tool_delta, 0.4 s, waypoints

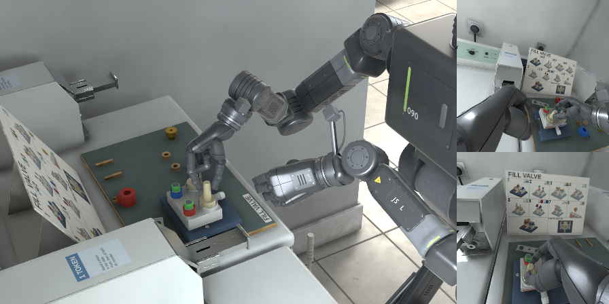R -80 1023 1287, 3 86 -51, -100 1 -4, 8, tips 16 31 125, 16 62 125, 7 45 63, -10 42 56, -22 41 51. L 43 927 1183, -43 58 69, 85 0 53, 6, tips 15 -31 124, 15 -63 126, 6 -43 74, -10 -40 66, -21 -39 59. Base. Camera 1141, -2 59 81, 100 3 0

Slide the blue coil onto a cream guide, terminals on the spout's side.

R502500496500500500506t500495500i499506500m500499505r500499506l501498505 L500500500500500500501t500500500i500500499m500500500r500500500l500500500 B500500500
